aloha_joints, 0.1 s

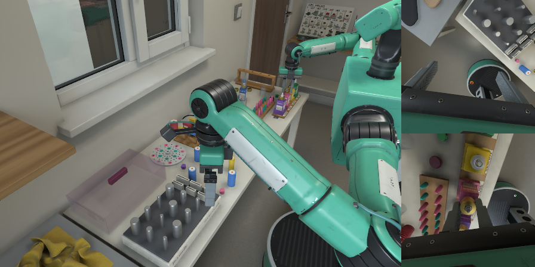R joints 54 98 -56 132 -87 85 -67, 357 -449 110, 0 1 -100, -98 -21 0, 27. L joints 165 85 -137 105 -78 115 -140, 420 555 314, 1 2 -100, 35 -94 -1, 110. Torso joints 537. Base. Camera 255 1016 783, 31 -77 -56, -93 -38 0
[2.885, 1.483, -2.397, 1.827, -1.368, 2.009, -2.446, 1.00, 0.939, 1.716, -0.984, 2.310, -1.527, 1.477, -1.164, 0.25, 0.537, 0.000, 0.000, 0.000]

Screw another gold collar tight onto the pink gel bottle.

[2.885, 1.481, -2.397, 1.827, -1.367, 2.008, -2.446, 1.00, 0.920, 1.719, -0.976, 2.312, -1.533, 1.465, -0.708, 0.01, 0.537, 0.000, 0.000, 0.000]
